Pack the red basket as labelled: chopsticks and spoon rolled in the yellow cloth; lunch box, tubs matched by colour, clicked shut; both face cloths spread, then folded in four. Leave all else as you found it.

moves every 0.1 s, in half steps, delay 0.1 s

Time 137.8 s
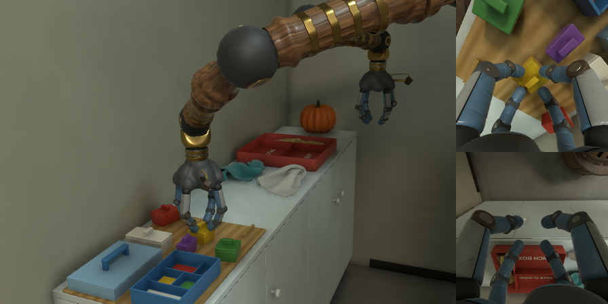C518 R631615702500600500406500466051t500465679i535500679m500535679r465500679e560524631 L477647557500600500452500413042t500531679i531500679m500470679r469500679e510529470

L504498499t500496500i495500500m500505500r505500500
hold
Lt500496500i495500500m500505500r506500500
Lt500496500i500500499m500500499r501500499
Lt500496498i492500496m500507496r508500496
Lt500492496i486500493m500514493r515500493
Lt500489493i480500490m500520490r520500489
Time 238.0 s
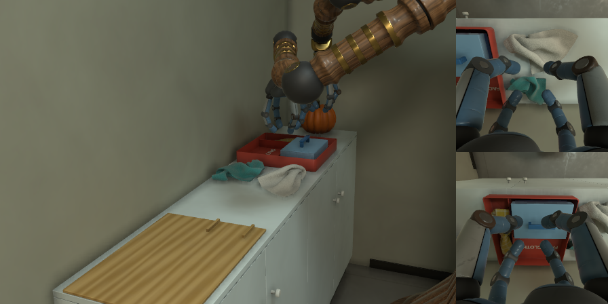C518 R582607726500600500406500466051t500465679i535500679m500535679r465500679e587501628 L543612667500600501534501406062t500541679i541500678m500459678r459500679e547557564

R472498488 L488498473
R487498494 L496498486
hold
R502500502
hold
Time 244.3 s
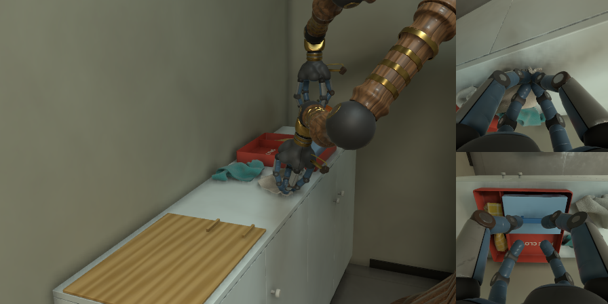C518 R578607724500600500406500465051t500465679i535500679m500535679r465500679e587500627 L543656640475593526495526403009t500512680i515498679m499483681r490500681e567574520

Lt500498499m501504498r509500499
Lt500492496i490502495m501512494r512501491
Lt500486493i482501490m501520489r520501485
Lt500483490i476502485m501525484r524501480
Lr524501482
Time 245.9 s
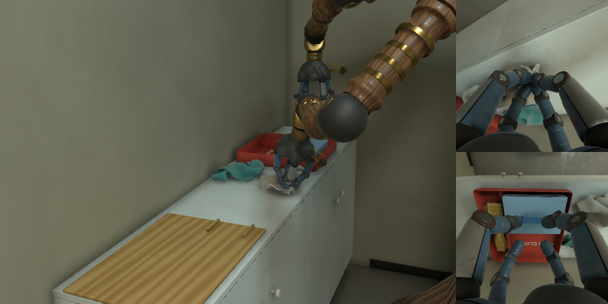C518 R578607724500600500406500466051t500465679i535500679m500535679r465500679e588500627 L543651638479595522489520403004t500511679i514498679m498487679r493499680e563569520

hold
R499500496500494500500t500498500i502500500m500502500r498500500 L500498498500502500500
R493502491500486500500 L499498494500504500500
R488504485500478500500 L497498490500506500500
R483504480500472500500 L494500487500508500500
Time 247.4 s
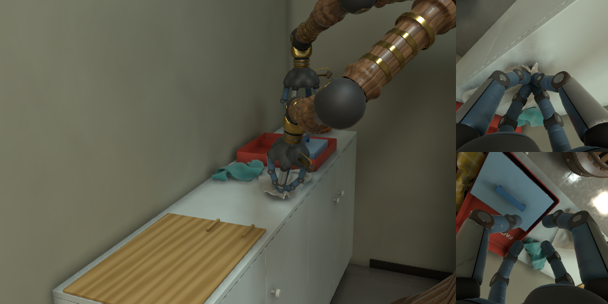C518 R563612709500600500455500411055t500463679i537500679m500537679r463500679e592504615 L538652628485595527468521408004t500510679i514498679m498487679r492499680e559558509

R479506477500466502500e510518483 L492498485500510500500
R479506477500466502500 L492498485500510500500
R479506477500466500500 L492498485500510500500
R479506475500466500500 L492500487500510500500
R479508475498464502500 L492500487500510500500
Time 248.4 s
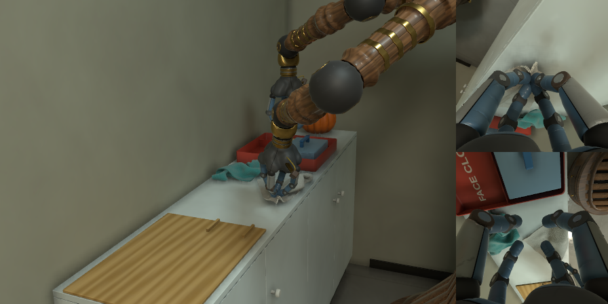C518 R549618693499600496519496402055t500463679i537500679m500537679r463500679e596510610 L532652621492595530451522416004t500510679i514498679m497487679r492499680e556548504

R472530459489466506500 L490498487500510500500
R472530459487468506500 L490498487500510500500
R472532459487468506500 L490500487500510500500
R470530459489468506500 L488500487500510500500
R472532457489468506500 L488498487500512502500
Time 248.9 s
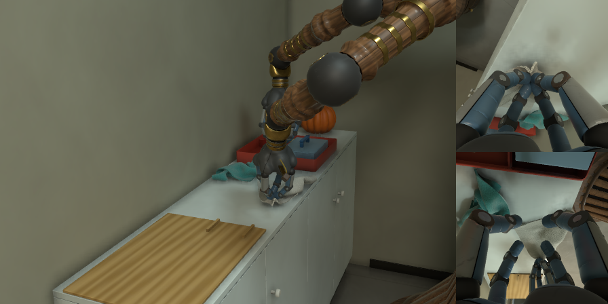C518 R540627681498599485549488414055t500463679i537500679m500537679r463500679e594514613 L528652617495595530443522421004t500510679i514498679m497487679r492499680e554544502

R472530457489470506500 L490498487500512502500
R475526465489472506500 L492498489500508500500
R480522472490476503500 L493498491500508500500e490484503
R487516478492482503500 L495498495500506500500
R492510483494488503500 L497498496500504500500
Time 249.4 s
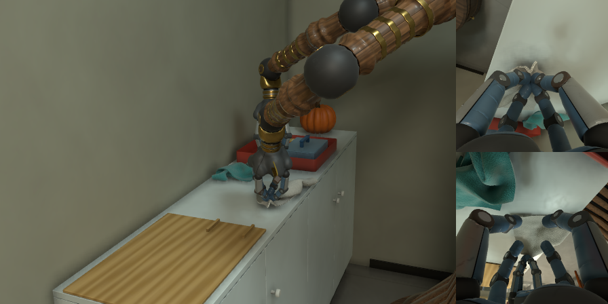C518 R533634671500597476569482430055t500463679i537500679m500537679r463500679e593518617 L525652614497595531436522426004t500510679i514498679m497487679r492500680e552540501

R497504492 L502498498
hold
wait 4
R502498502
hold
hold
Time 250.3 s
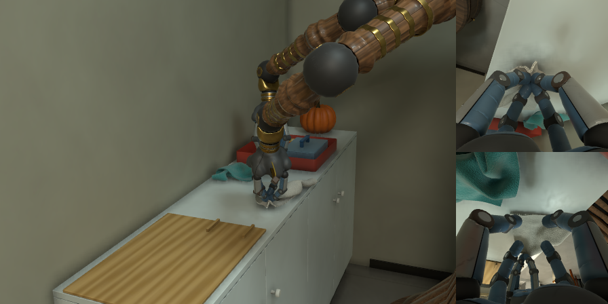C518 R533635670500597474571482432055t500463679i537500679m500537679r463500679e593518618 L525652614497595531436522427004t500510679i514498679m497487679r492500680e552540501

R499502494
R496510484498502500500
R493518475496502501500
R490522469496504501500
R487524463
R487528461496504501500e506526501
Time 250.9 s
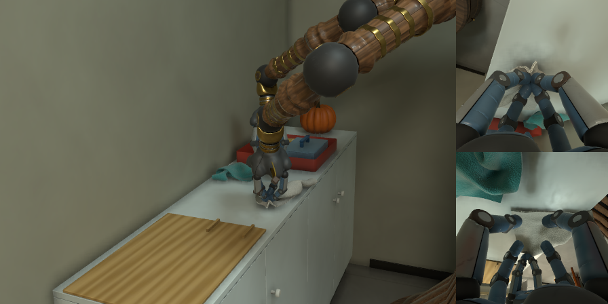C518 R530639664500596472569480431055t500463679i537500679m500537679r463500679e594521618 L525652614497595531436522427004t500510679i514498679m497487679r492500680e552540501

R487530461496504503500
R487530463496504503500
R490528471496504501500
R494528483
R499524492
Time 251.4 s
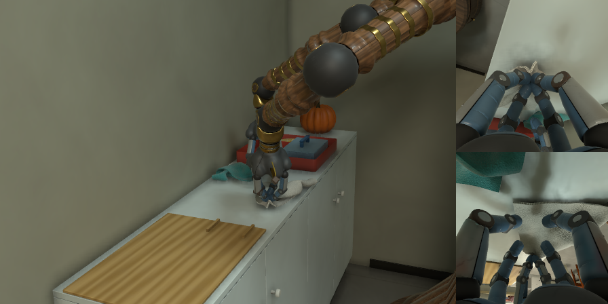C518 R526648655499595469567478429055t500463679i537500679m500537679r463500679e595526618 L525652614497595531436522427004t500510679i514498679m497487679r492500680e552540501

R502518500
R502510502
hold
hold
hold
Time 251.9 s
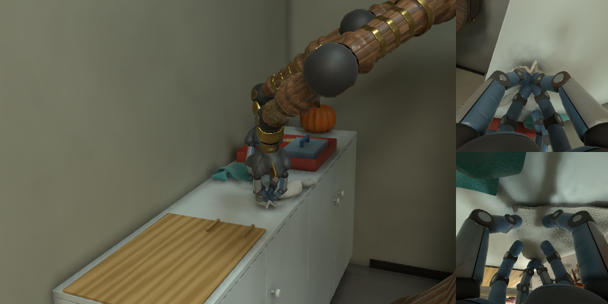C518 R525652654499595469567478429055t500463679i537500679m500537679r463500679e595528619 L525652614497595531436522427004t500510679i514498679m497487679r492500680e552540501

R504500501
R502504502
R502508502
R502508502
R504508501
R502506500
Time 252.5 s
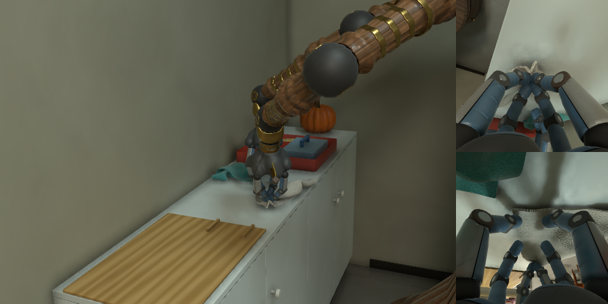C518 R526654654499595469567478429055t500463679i537500679m500537679r463500679e595530620 L525652614497595531436522427004t500510679i514498679m497487679r492500680e552540501

R502506500
R502506502
R504504501
hold
hold
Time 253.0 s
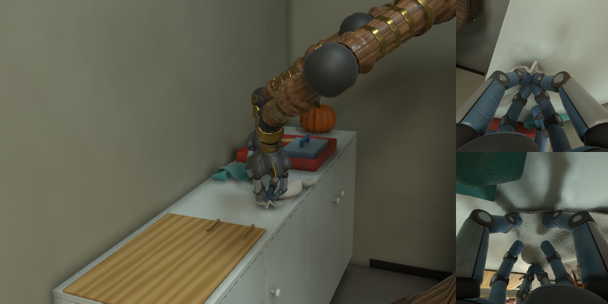C518 R526655654498595469567478429054t500463679i536501679m500537679r463500679e595530621 L525652614497595531436522427004t500510679i514498679m497487679r492500680e552540501

Ri501499501
Rt500499501
hold
R502500502t500502500i498499500m500497500r503500500
R503502504t500505500i495500500m500495500r506500500
Rt500505500i495500500m500495500
R503502506t500505500i495500500m500495500r506500500
R503502506t500505500i495500500m500495500r506500500
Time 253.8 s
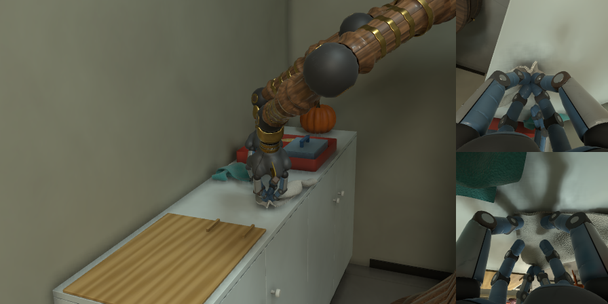C518 R526655655498595469567478429045t500468679i532500679m500533679r468500679e595531621 L525652614497595531436522427004t500510679i514498679m497487679r492500680e552540501

R503502506t500504500i495499500m500495500r506500500
Rt500504500i495499500m500494499r506500499
R503500504t500504500i496499500m500494499r506500499
R503500506t500504501i496499501m500495500r506500500
R503500506t500504500i496500500m500496500r505500500
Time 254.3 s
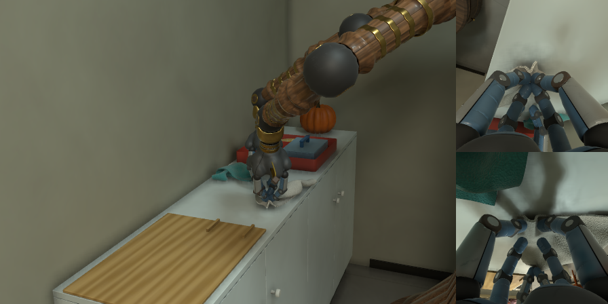C518 R526656656499595469567478429029t500476678i524500679m500525678r477500679e595531622 L525652614497595531436522427004t500510679i514498679m497487679r492500680e552540501

R503502506t500504500i495500500m500496500r505500500
Rt500505500i495499500m500495500r506500500
R503500504i495499500m500495500r505500500
R504500503t500505500i495498500m500495500r506500500
R503502506t500504500i495499500m500495500r506500499
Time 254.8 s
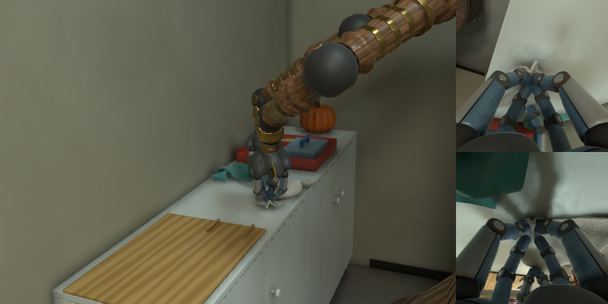C518 R526656657498595469567478429016t500483679i517501679m500518679r485500679e594531623 L525652614497595531436522427004t500510679i514498679m497487679r492500680e552540501

Rt500505500i495499500m500495500r506500499
R503500504t500505500i494498500m500494500r506500500
Rt500505499i499497499m500493499r506500499
R504502501t500507499m500493499r508500501
Rt500503499m500492499r509500500
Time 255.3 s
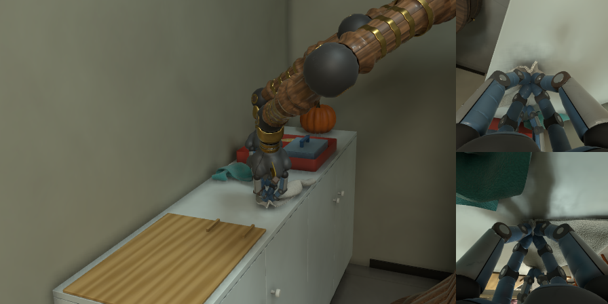C518 R526656658498595469567478429007t500487680i515503680m500513680r490500681e594531624 L525652614497595531436522427004t500510679i514498679m497487679r492500680e552540501

Rm500491500r508500498
Rm500490499
Rt500507497i494497497m499490494r510500495
Rt500513493i485498492m498482487r519501490
Rt500519490i477498487m498474481r528501484
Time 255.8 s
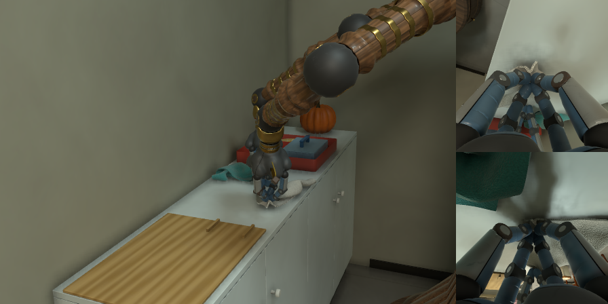C518 R526656658498595469567478429004t500487680i516502679m502511683r493500682e594531624 L525652614497595531436522427004t500510679i514498679m497487679r492500680e552540501

Rt500519489i476497486m497473481r528500483
R504498499
R504492499r528499483
R502486498m496472481
R502482498
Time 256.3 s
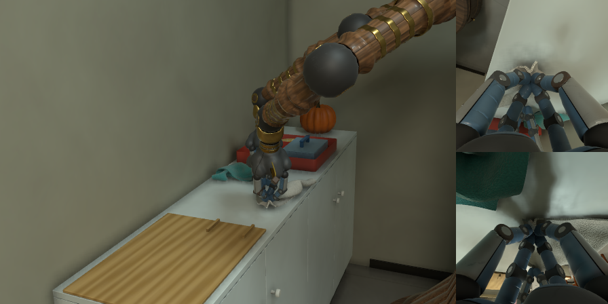C518 R526655658498595469567478429003t500489680i515503679m504511681r495501681e594531623 L525652614497595531436522427004t500510679i514498679m497487679r492500680e552540501

R502480500
R502480500
R500484500
hold
hold
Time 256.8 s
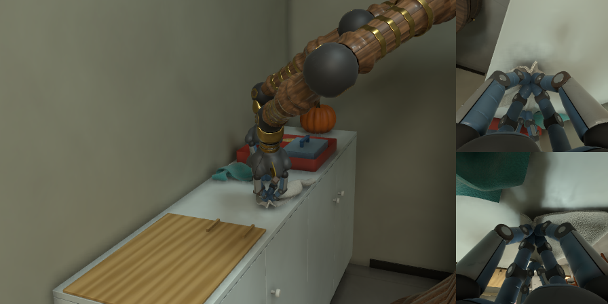C518 R525651657498595469567478429003t500489680i515503679m504511681r495501681e594528621 L525652614497595531436522427004t500510679i514498679m497487679r492500680e552540501

hold
R506486497500502500500 L502488498498504500500
R507474493 L499474496498508500500
R507460489502502500500 L497460492498512500500
R509452489502504500500 L496450488498516500500
R510444485502506500500 L494444487498518500500
